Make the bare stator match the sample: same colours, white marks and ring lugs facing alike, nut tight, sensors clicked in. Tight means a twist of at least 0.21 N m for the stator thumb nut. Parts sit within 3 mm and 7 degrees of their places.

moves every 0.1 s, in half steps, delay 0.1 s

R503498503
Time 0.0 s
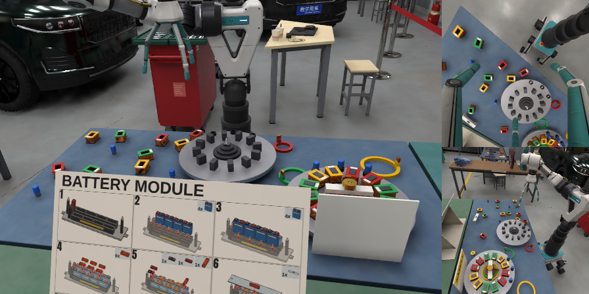C529 R460574517500600500600500499175t500404700i583548700m417548700e383516559

hold
R503500503e496500504
Re494494506
R501500501e493488507
Re494484508
Re494478508
Re494474508
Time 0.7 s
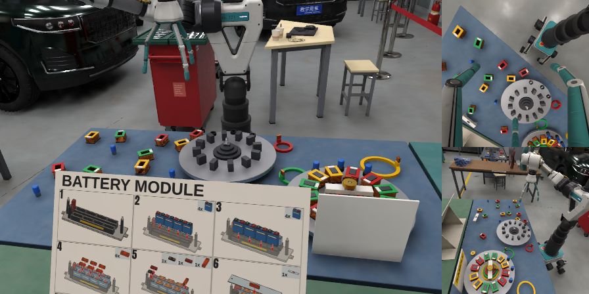C529 R459574517500600500600500499175t500404700i583548700m417548700e383512559

Re494470508
Re494470508
Re493470507
Re494468506
R503498503e494468506
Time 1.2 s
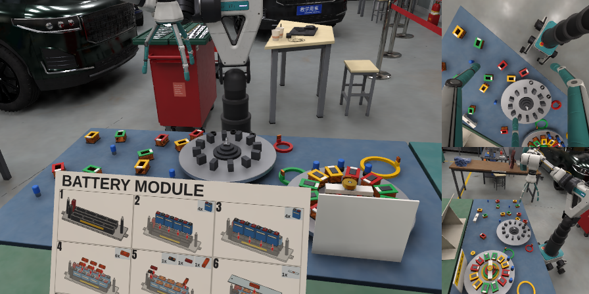C529 R459574517500600500600500499175t500404700i583548700m417548700e382505560

R503498503e494472506
R503496503e494476506
Re494482506
Re494486506
hold
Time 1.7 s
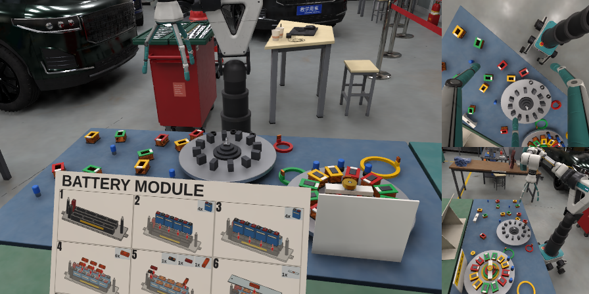C529 R459574517500600500600500499175t500404700i583548700m417548700e382499560

hold
hold
hold
R486506503500492500500t500505500i496498500m504498500
R467516504500484500500t500510500i491495500m509495500
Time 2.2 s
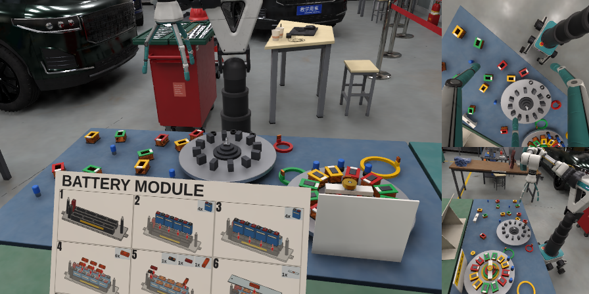C529 R459575517500600500600500500175t500405700i582547700m418547700e382498560

R442534506500472500500t500512500i490494500m510494500
R421546508500464500500t500511500i491494500m509494500
R409554507499456501500t500511500i491495500m509495500
R404556507499454501500t500511500i490495500m510495500
R404556507499454501500t500511500i490495500m510495500
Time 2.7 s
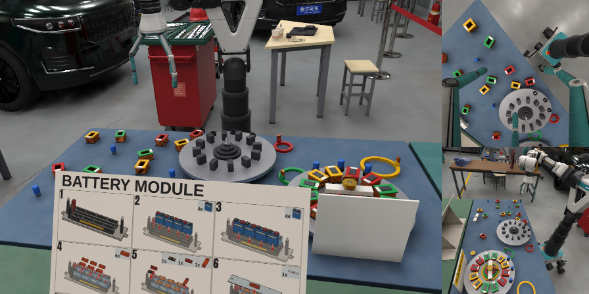C529 R443584518500600500597500526138t500425700i566538700m434538700e373509572

R402558509499454501500t500511500i491494500m509494500
R402558509499454501500t500511500i491494500m509494500e468550582
R405558509500454503500t500511500i490494500m510494500e471544579
R404556507500454503500t500511500i490495500m510495500e478540575
R404556507499452501500t500511500i490495500m510495500
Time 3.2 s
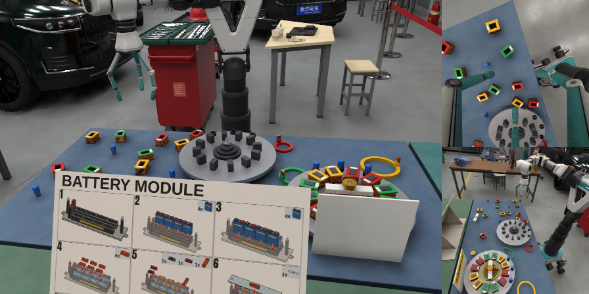C529 R422597520500600500583500556102t500443700i550529700m450529700e366519588

R404556507500452500500t500511500i490494500m510494500
R404556507500452500500t500512500i490494500m510494500
R404558507500454503500t500512500i490494500m510494500
R404558507499454501500t500511500i490494500m510494500
R402558509499454501500t500506499i492496499m507496499
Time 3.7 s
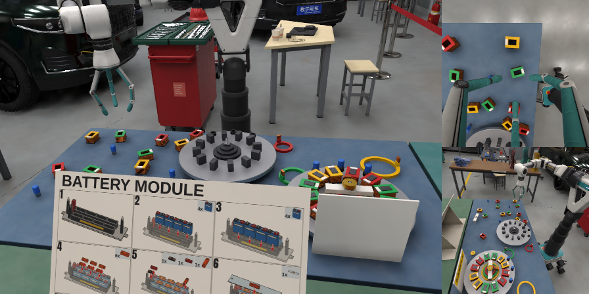C529 R401610521500600500559500581065t500462700i534520700m466520700e364526601

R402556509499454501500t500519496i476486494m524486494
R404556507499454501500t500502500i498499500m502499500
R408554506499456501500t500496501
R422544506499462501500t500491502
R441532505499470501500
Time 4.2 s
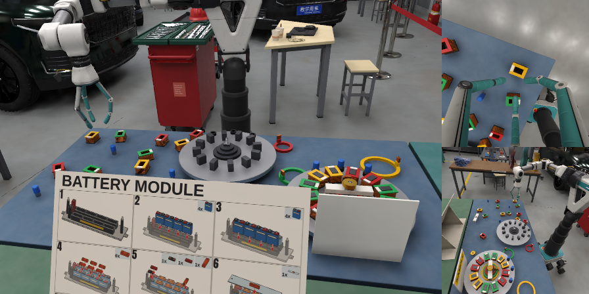C529 R381622522501600500530500595054t500466699i529517699m471517699e364530608

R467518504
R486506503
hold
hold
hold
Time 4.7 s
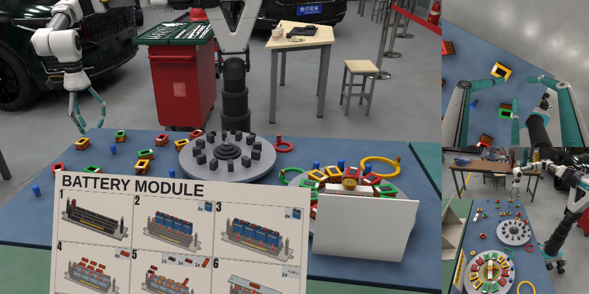C529 R376624522500600500523500597055t500466699i529517700m471517699e364530609

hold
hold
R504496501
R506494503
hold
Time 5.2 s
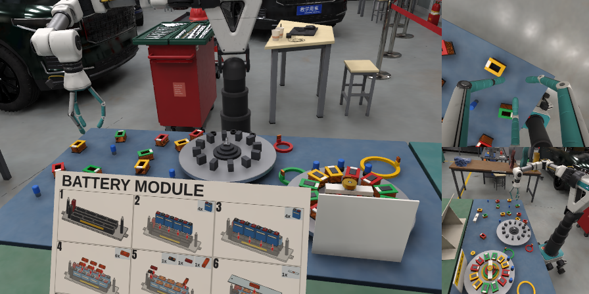C529 R377624522500600500523500597055t500466699i529517700m471517699e364530609

hold
hold
R497498486
R489498466
R479500439
R474500422501502501500
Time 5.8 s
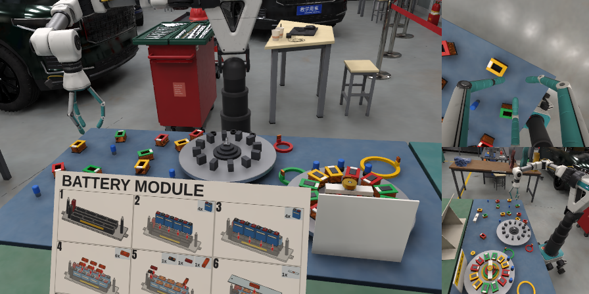C529 R376624519500600500523500597055t500466699i529517700m471517699e364529604

R474500425
R481500440
R489498466499502501500
hold
hold
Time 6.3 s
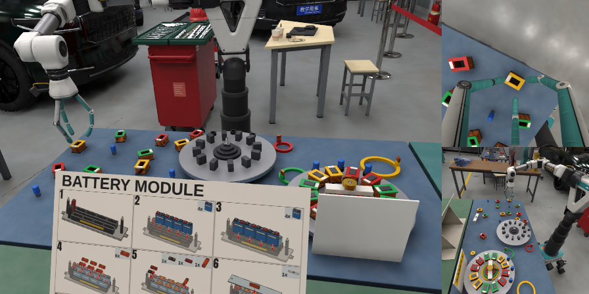C529 R371625506500600501524499597055t500466699i529517700m471517700e365526592

R501498501
hold
hold
R500516503
R500536503t500503500i498499500m502499500
R500552503t500508500i493496500m507496500
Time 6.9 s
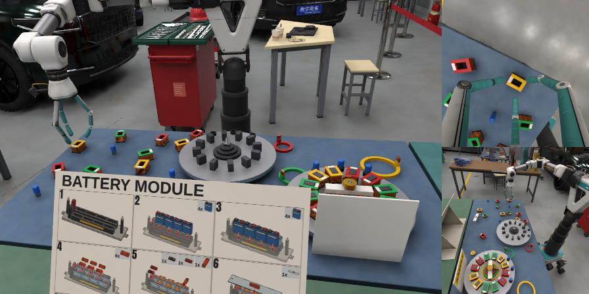C529 R371626506500600500525500597055t500466699i529517700m471517699e365526591

R501550501t500512500i490494500m510494500
R501534501t500512500i490494500m510494500
R503516503t500503499i496498499m504498499
Rt500505498i491496497m509496497
Ri490495496m511496496
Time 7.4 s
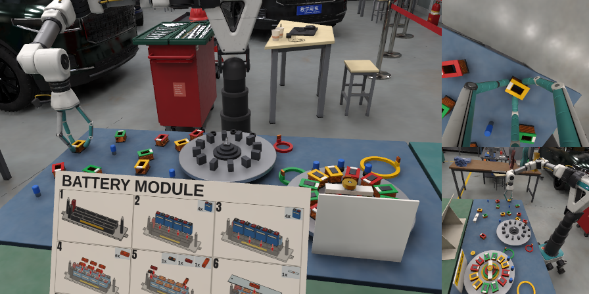C529 R370634506500600500525500597036t500477699i522512700m478512700e366527589

Rt500505498i490496497m510496497
Ri490497497m509497497
R503492503m509497498
R503482503
R501466501
R501448501
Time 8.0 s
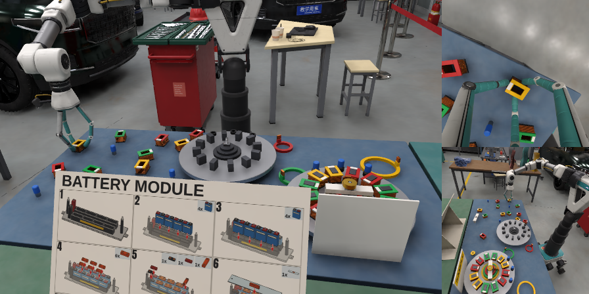C529 R370633506500600500524500597034t500478698i521512699m478511699e366527590

R518438502499496499500m511497497
R548436501500490500500
R586444497500482500500
R622462493500476500500i490497497
R647478493500470500500
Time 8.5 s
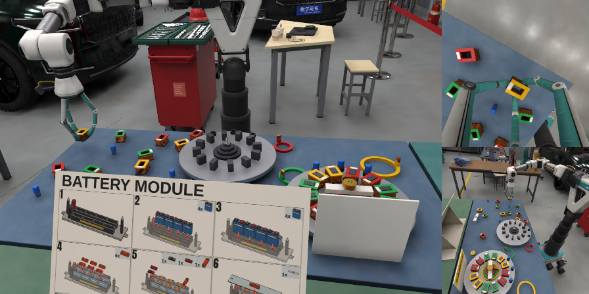C529 R379622505500600500518500598034t500478698i521512699m479512699e365526591

R658486493500466500500
R661488493500466500500t500503500m511497497e518484432
R661490493501466499500i489497497e525480422
R661488493501466499500e532480416
R660490495501466499500e538484407
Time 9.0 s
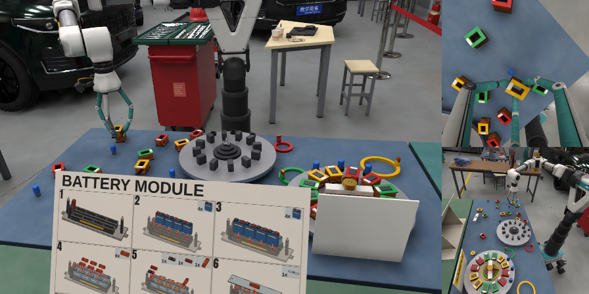C529 R415620503499600500492500600034t500478699i521512699m479512699e370522575

R661490496500466500500e546486404
R661490496500466500500e553486400
R661490493499466499500e565486397
R661490493500466497500m512497497
R661490493501466499500
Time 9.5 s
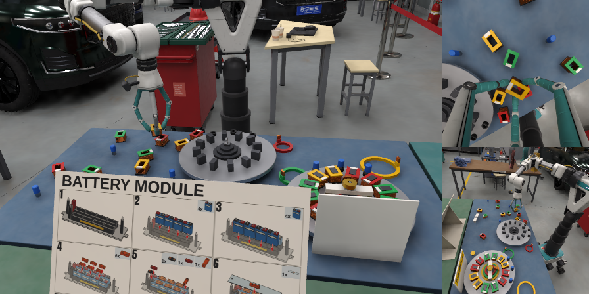C529 R448618501499600500467500595034t500478699i521512699m479512699e382519553

R660490495501466499500
R654490495500468500500e594492405
R644492496499470499500i488497497
R620496497499474499500
R591502498499480499500
